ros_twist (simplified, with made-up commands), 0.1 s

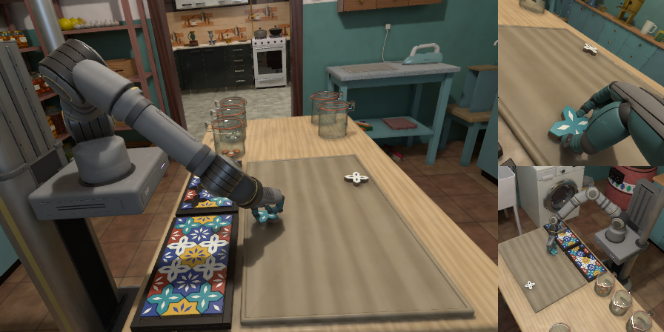R 495 -148 807, -10 36 -93, 96 29 1, 17, tips 13 18 105, 13 60 106, 5 36 62. Base. Camera 491 -727 1223, -4 90 -44, 100 1 -8

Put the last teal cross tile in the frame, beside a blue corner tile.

twist: {linear: {x: -0.001, y: 0.000, z: 0.019}, angular: {x: 0.00, y: 0.00, z: 0.00}}
gripper: {position: 0.001}
thumb: {thumb_x: 0.000, thumb_y: 0.015, thumb_z: -0.005}
index: {index_x: 0.001, index_y: -0.015, index_z: -0.005}
middle: {middle_x: 0.000, middle_y: 0.000, middle_z: 0.000}
cmd_vel: {linear: {x: 0.000, y: 0.000}, angular: {z: 0.00}}
